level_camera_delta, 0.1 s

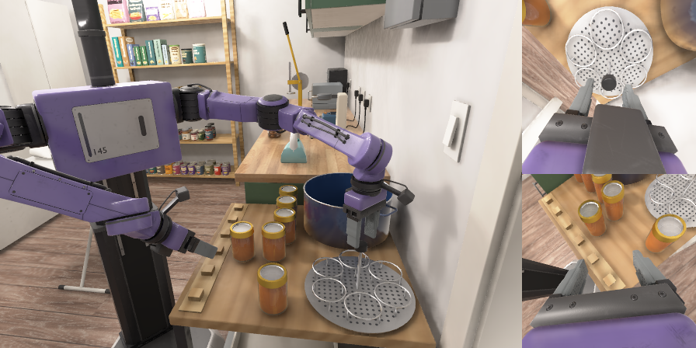R -171 420 620, 45 71 54, 77 0 -64, 82. L 224 418 627, 0 100 0, 81 0 58, 54. Base. Camera 586, -2 36 93, 100 5 0

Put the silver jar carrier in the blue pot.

R500500500 L500528500500500500500 B500500500
